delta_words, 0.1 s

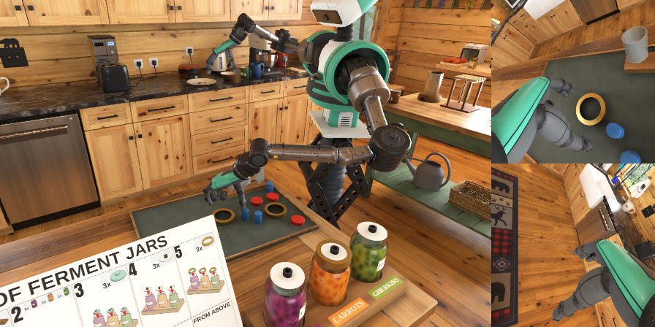R -99 275 1425, 0 100 0, -100 0 5, 96, tips 15 -12 123, 21 106 124, 4 106 125, -13 107 122, -28 104 102. L -51 546 798, 1 100 0, 93 -1 -36, 88, tips 15 5 124, 23 -98 125, 6 -99 125, -10 -41 66, -21 -39 59. Base. Camera 1547, 0 46 89, 100 -1 0

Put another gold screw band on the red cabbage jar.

R right 0 tipaway 0t500500500 L left 12 down 25 away 17 tipaway 0 open 1t500500500m500500500r500500500l500500500 B500500500
